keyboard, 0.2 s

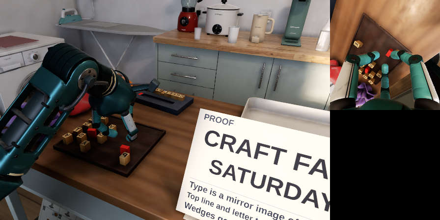R -96 319 488, 11 95 29, -33 31 -89, 32, tips 0 -24 152, 21 12 152, -21 12 152. Base. Camera 406, 1 47 88, 100 -2 0

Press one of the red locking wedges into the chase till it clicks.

> f2
